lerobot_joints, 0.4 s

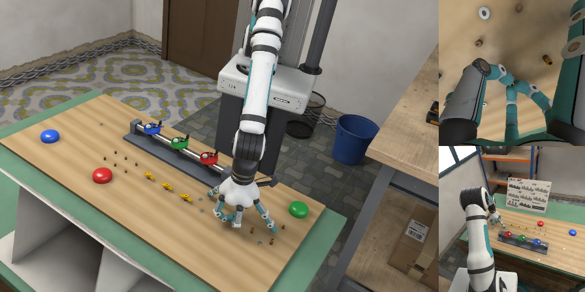R joints -13 45 90 0 45 27, 640 135 22, 0 0 -100, 97 -25 0, 5, tips 0 -9 133, 105 -34 136, 6 9 132, -7 9 133, -104 -33 137. Torso joints 602. Base. Camera 1396 268 812, -78 -21 -58, -34 93 12
{"j1.pos": -13.0, "j2.pos": 45.0, "j3.pos": 89.6, "j4.pos": 0.0, "j5.pos": 45.2, "j6.pos": 27.3, "grip.pos": 3, "thumb_x.pos": 0.0, "thumb_y.pos": -9.2, "thumb_z.pos": 132.7, "index_x.pos": 105.1, "index_y.pos": -33.8, "index_z.pos": 135.9, "middle_x.pos": 6.3, "middle_y.pos": 8.6, "middle_z.pos": 132.1, "ring_x.pos": -6.7, "ring_y.pos": 8.6, "ring_z.pos": 132.6, "little_x.pos": -103.5, "little_y.pos": -33.4, "little_z.pos": 137.2, "t1.pos": 602.0, "forward.pos": 0.0, "left.pos": 0.0, "turn_left.pos": 0.0}

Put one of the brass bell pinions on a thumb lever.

{"j1.pos": -12.8, "j2.pos": 42.6, "j3.pos": 90.4, "j4.pos": -0.1, "j5.pos": 46.7, "j6.pos": 26.6, "grip.pos": 0, "thumb_x.pos": 0.0, "thumb_y.pos": -5.8, "thumb_z.pos": 130.1, "index_x.pos": 99.1, "index_y.pos": -31.8, "index_z.pos": 139.9, "middle_x.pos": 4.3, "middle_y.pos": 6.6, "middle_z.pos": 131.1, "ring_x.pos": -4.6, "ring_y.pos": 5.8, "ring_z.pos": 130.2, "little_x.pos": -100.6, "little_y.pos": -32.4, "little_z.pos": 139.3, "t1.pos": 602.1, "forward.pos": 0.0, "left.pos": 0.1, "turn_left.pos": 0.0}
